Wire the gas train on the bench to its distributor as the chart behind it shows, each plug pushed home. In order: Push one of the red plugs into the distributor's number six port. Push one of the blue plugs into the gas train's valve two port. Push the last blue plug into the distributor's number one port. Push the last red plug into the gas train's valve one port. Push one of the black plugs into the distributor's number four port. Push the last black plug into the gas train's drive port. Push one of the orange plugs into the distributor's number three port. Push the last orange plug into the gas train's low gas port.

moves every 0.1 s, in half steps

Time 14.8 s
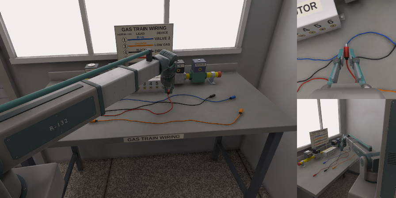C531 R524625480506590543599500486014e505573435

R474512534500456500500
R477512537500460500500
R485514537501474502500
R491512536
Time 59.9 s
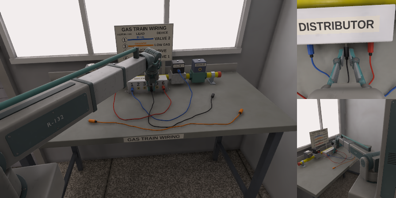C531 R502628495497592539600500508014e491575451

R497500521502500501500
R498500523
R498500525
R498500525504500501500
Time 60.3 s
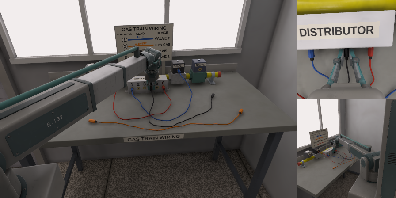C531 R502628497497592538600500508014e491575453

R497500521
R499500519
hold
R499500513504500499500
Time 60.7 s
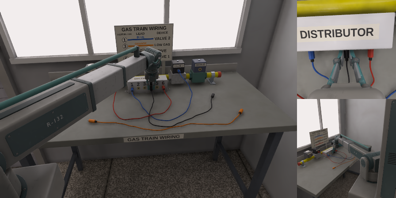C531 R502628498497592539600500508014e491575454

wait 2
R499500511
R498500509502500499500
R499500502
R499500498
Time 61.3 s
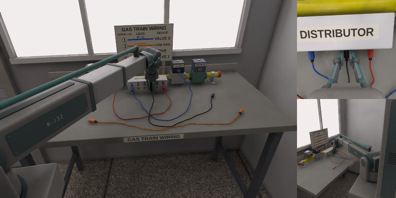C531 R502628498497592539600500508014e491575454

R499500496
hold
hold
R499500498498500501510
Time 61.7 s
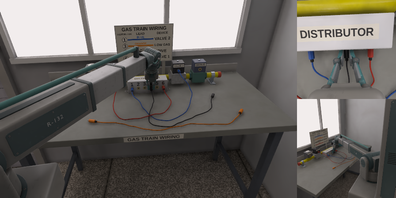C531 R502628498497592540600500508014e491576454

hold
hold
hold
hold
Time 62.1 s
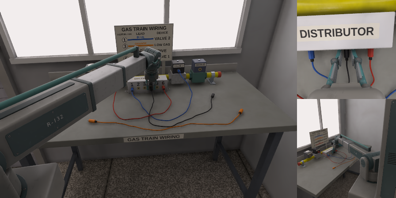C531 R502628498497592539600500507024e491575454

hold
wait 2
R503478489
R511454479500502500508
R534432464502508499500
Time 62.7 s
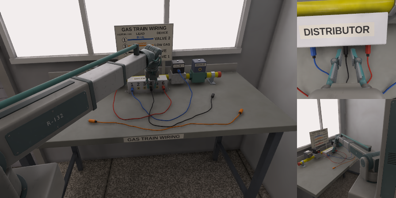C531 R503623495498592539600500507024e491572452

R557424458502514499500
R583434455502518501500
R601448459502520501500
R613468464502520499500
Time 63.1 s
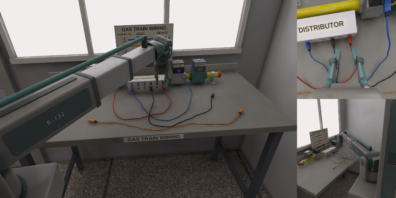C531 R518612487502591541600500495032e501562445

R618480469502520499500
R621490472502520499500
R623496474502520499500
R623502474502520499500
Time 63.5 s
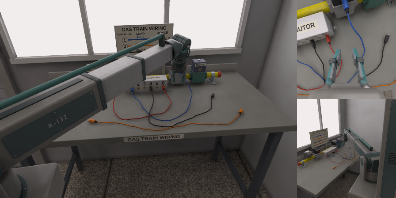C531 R540610482507591541599500483032e518560441

R623506474502520499500
R621510474502520499500
R622514476501520498500
R620524477501520498500
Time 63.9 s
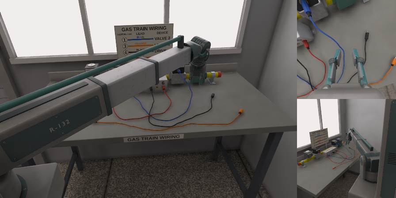C531 R563612478512590541596500471032e536562437

R615536480501520498500
R604552495504520499500
R590564512502520499500
R565560528501514498500
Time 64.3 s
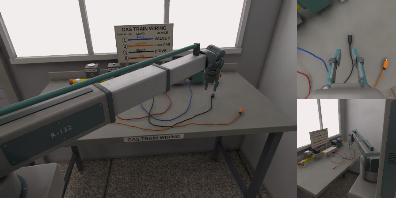C531 R581622478517590541591501459032e551569437

R542546534499508498500
R522530529
R512518522500502500500
R505508513
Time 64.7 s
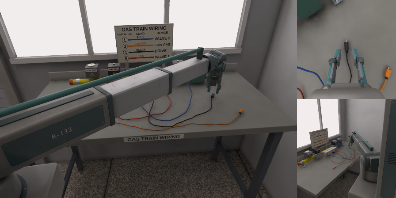C531 R585627483519590540590500457032e556575443

R503504505
R501502502
hold
hold
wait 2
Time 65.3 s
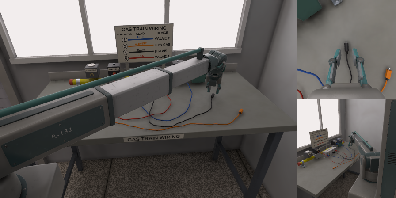C531 R586628483519590540590500457032e556576444

R504510509
R509522518
R509534518
R505536511
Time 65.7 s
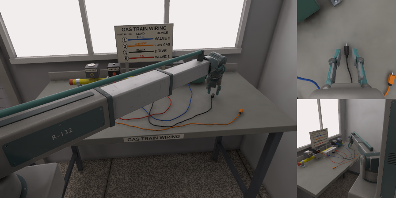C531 R587632486519590540590500457032e558579446

R501530504
R501520502
R500512500
hold
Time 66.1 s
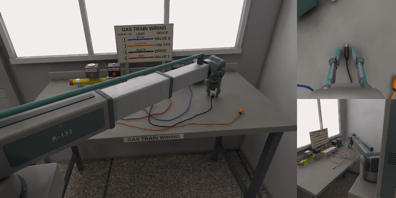C531 R587635486519590540590500457032e558583446

hold
R500500500500500500468
hold
hold
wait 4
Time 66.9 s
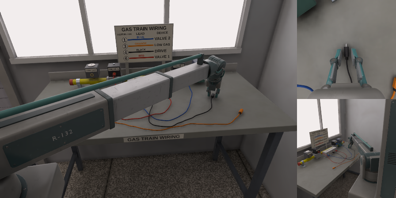C531 R587635486519590540590500457021e558583446

hold
hold
hold
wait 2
R500482500500498500500
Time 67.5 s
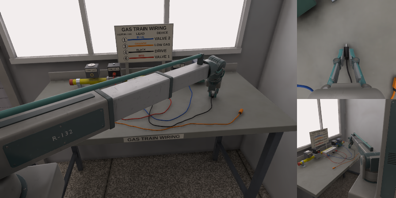C531 R587635486519590540590500457014e558583446

R498462501500492500500
R497430503500480500500
R494406508500470500500
R488396518500462500500
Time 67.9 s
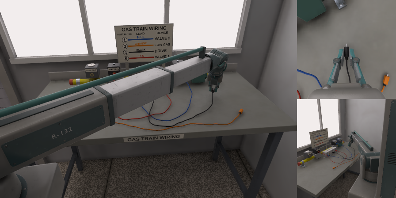C531 R586625486515590542594500467014e559574446

R479398530500460500500
R466420550500458500500
R456446569500458500500
R458476583502462499500
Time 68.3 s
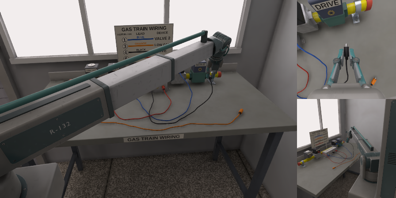C531 R581609494504590544600500492014e560560453

R468496583501468502500
R481510569501478502500
R491514552
R498512533
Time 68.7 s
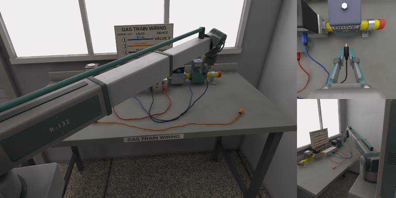C531 R576610508496590544600500508014e561560465

R499506521
R499504511
R500502506
hold
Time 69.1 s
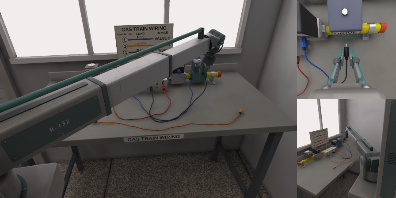C531 R576611510496590544600500508014e561561467

hold
hold
R499498513
R500498523
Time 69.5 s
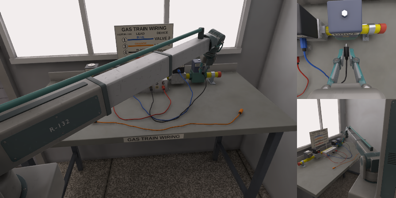C531 R576611512496590544600500507014e561561468

R499500529
R499500527
R498500523
R499500521
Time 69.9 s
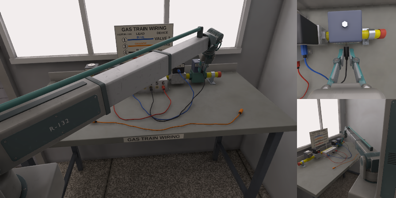C531 R576611516496590544600500507014e561561473

R500500523502500499500
R498500525
R499500527504500499500
R498500525
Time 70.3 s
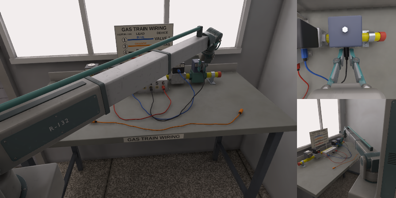C531 R576611519496590544600500508014e561561475

R499500521
hold
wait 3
R501502512
R500500508
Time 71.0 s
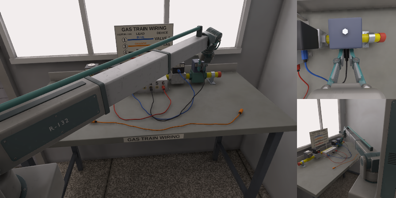C531 R576611520496590544600500508014e561561476

R501500504502500499500
R499500498
R499500498500500500500
R499500498
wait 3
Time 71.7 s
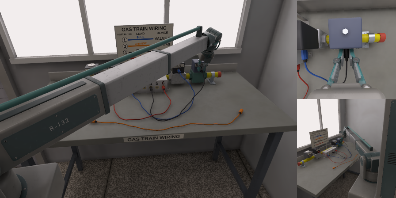C531 R576611520497589545600500508014e561561476

R499500498500500500510
hold
hold
hold
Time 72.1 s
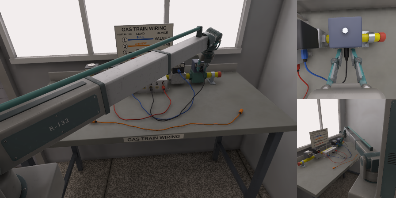C531 R576611519497589545600500508024e561561475

hold
R500500500
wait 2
R502482485
R507466465500502500508
R516456434500510500500
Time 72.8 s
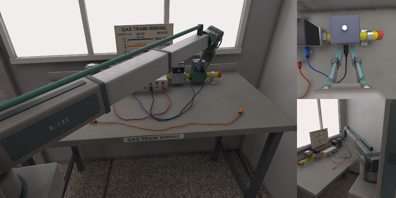C531 R577607515497589545600500507025e561559473

R524460409500520500500
R531474391500526500500
R534486386500528500500
R536500383500528500500
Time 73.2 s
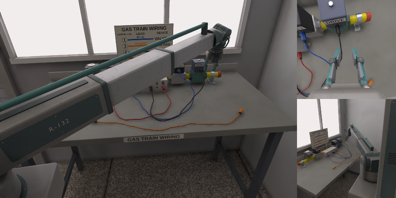C531 R582602496504589545600500491032e562554456

R536510385500526500500
R538518385500526500500
R538520385498528501500
R538522385498528501500
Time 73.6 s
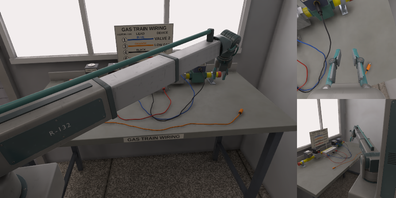C531 R589605475511589543597500474032e563556437

R536524385500528500500
R537528387500526500500
R537532387499526498500
R537538389498526501500
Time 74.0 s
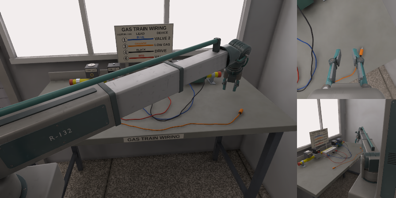C531 R596611454519589541591500458032e564560419

R537544395498528501500
R542558417500528500500
R545570445499526498500
R543566483499518498500
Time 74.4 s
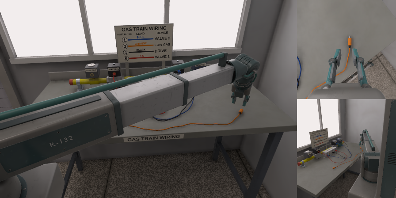C531 R603622440525589537583500444032e567569407

R536550511500510500500
R524532521
R517518516
R509508510
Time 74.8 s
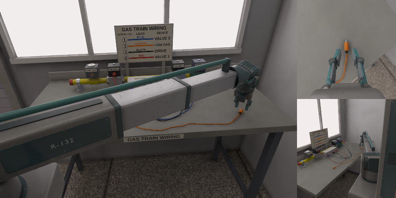C531 R608627443526589537581500442032e571576409

R503504505
hold
hold
hold
R504510509
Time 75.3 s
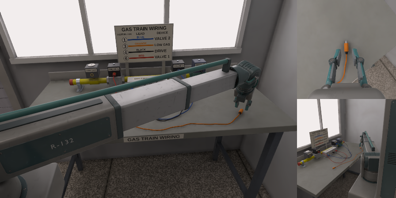C531 R608628444526589537581500442032e572576410

R510522516
R510534516500502500500
R506538509
R501530504
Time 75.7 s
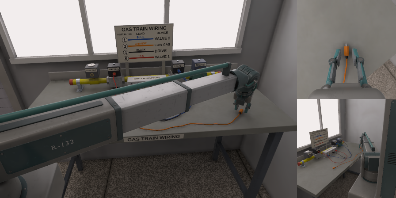C531 R610633446526589536581500441032e573581412

R501520502
R500512500
hold
hold
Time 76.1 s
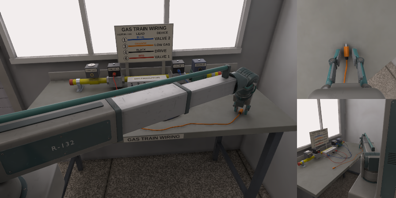C531 R610636446526589536581500441032e573583412

R500500500500500500468
hold
hold
hold
hold
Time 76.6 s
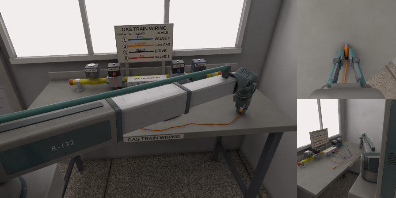C531 R610635446526589536581500441014e573583412

hold
hold
hold
R498480501500498500500
R494458502500496500500
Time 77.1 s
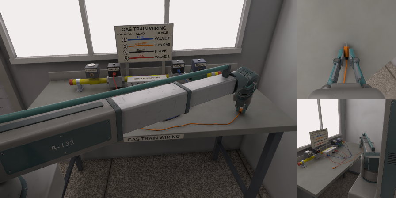C531 R610634446526589536581500441014e573582412

R479426506500492500500
R459406511500486500500
R434404517500482500500
R413418523500482500500
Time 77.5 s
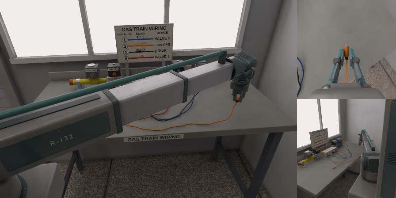C531 R601618448523589538586500448014e569569413

R396440529500482500500
R384458532500482500500
R381474533500480500500
R379486534500480500500
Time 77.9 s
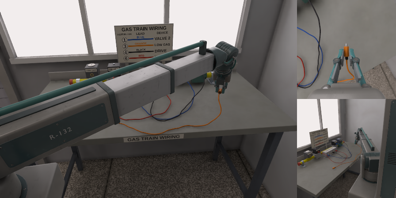C531 R580610454519589541591500459014e552561416

R379494534500480500500
R377498534501482502500
R377500534501482502500
R378500532500482500500
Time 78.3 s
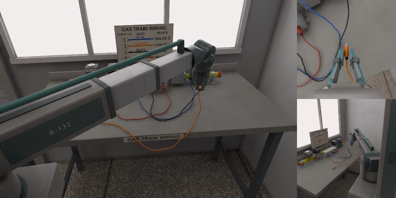C531 R558610460514589543595500470014e534561419

R376500532500480500500
R376500532500480500500
R379502534501482502500
R379504534501482502500
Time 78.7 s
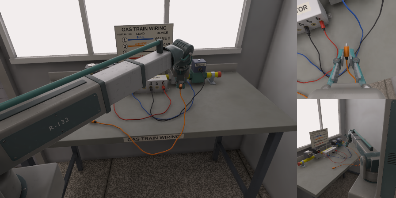C531 R536610466509589544598500481014e516561423

R377506534501482502500
R376508532500480500500
R378514532500480500500
R381524533500482500500
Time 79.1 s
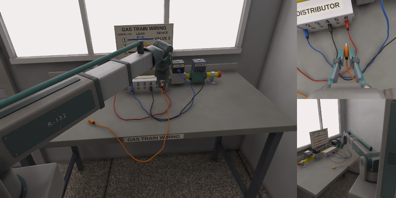C531 R513612472503589544600500493014e498562427

R388542531501482502500
R401558532501482502500
R424566543500482500500
R445564552500484500500
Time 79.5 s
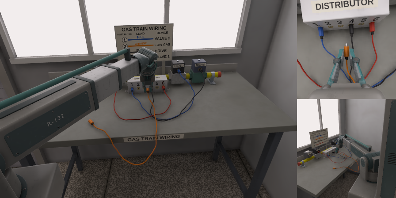C531 R496622479498589545600500504014e485570431

R469548554500490500500
R485530545
R496514532
R499508521
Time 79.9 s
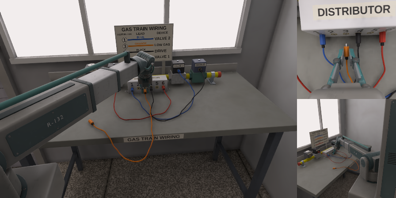C531 R493628487497590544600500507014e483576439

R499504513
R500502506
hold
hold
R501500512
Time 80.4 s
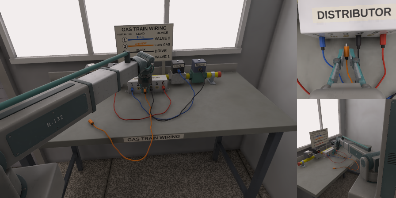C531 R493628488497589545600500507014e483577441

R500500523
R499500529
R499500527
R498500523
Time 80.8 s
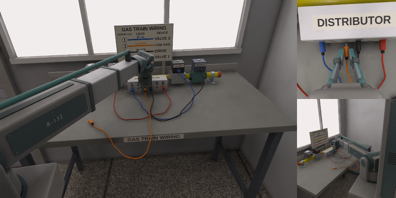C531 R493628492497590544600500507014e483577445

R497500521
R497500521
R498500525502500499500
R499502527504500501500
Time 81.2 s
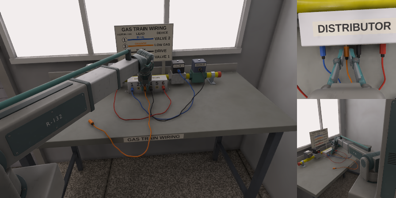C531 R493628495497590544600500507014e483576449

R499502527
hold
hold
hold
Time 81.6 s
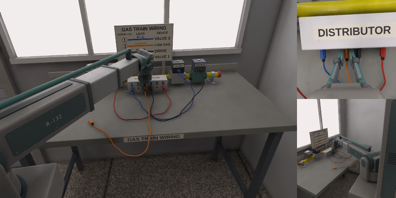C531 R493628497497590544600500507014e483577450

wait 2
R500500508502500499500
R501500504
R499500498
hold
